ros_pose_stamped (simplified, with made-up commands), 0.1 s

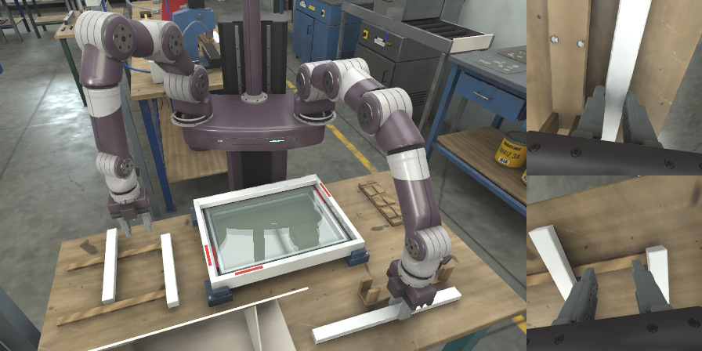R 352 -313 77, 0 0 -100, -28 96 0, 44. L 558 347 27, 1 0 -100, 96 28 1, 25. Base. Camera 975 41 741, -79 -1 -61, 0 100 -1
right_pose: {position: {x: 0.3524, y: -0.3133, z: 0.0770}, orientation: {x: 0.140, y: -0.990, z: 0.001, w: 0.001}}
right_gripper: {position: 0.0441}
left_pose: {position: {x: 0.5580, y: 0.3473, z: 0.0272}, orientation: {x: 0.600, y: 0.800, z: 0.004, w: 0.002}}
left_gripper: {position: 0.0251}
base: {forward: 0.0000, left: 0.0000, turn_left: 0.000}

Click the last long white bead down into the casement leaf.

right_pose: {position: {x: 0.3527, y: -0.3130, z: 0.0770}, orientation: {x: 0.140, y: -0.990, z: 0.001, w: 0.000}}
left_pose: {position: {x: 0.5570, y: 0.3456, z: 0.0639}, orientation: {x: 0.600, y: 0.800, z: 0.004, w: 0.002}}
left_gripper: {position: 0.0000}
base: {forward: 0.0000, left: -0.0002, turn_left: 0.000}
